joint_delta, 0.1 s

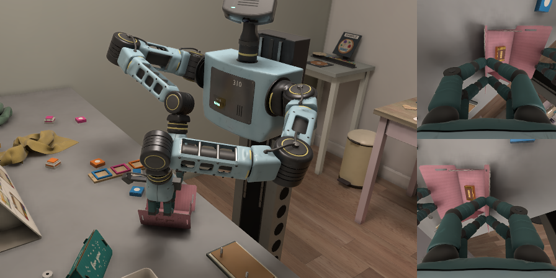R joints 109 17 -108 119 -100 59 63, 382 56 83, 27 25 -93, -68 -64 -37, 0, tips 19 -7 131, 19 6 131, -19 5 130, -19 -8 131. L joints 76 38 -71 80 -82 100 -95, 492 159 85, -27 -25 -93, -68 -63 37, 0, tips 19 7 130, 19 -7 130, -19 -3 130, -19 9 131. Torso joints 617. Base. Camera 1001 858 685, -62 -66 -42, -75 66 5

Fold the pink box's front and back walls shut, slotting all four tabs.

R496529473569433491559500t500502499i500493497m500498499r500505498 L495486496426493499436501t500499500i500503499m500504499r500494498 B500500500
